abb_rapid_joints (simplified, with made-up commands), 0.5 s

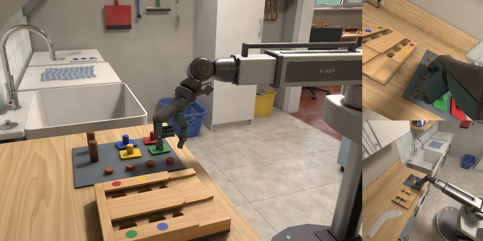R joints 4 91 90 22 -56 -11, 722 43 948, -3 26 -97, 99 11 0, 21, tips 15 20 122, 15 75 123, 6 36 87, -9 32 79, -18 32 71. Torso joints 632. Base. Camera 874 807 1339, -21 -90 -38, -97 23 0
MoveAbsJ [3.6,90.5,90.4,21.7,-56.5,-11.2], v10, fine, tool0;
g_MoveTo 20.6;
Set_thumb [15.1,19.8,121.7];
Set_index [15.3,74.6,123.0];
Set_middle [6.3,36.2,87.4];
Set_ring [-9.0,31.6,78.8];
Set_little [-18.5,32.2,70.6];
Set_torso [632.0];
Set_base [0.0,0.0,0.0];

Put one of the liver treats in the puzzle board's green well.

MoveAbsJ [5.2,86.4,93.0,23.7,-53.3,-14.9], v100, fine, tool0;
g_MoveTo 20.3;
Set_thumb [15.2,19.5,122.3];
Set_index [15.2,74.6,123.0];
Set_middle [5.5,36.5,86.7];
Set_ring [-9.1,31.2,78.2];
Set_little [-17.6,32.5,70.3];
Set_base [-0.1,0.0,0.0];
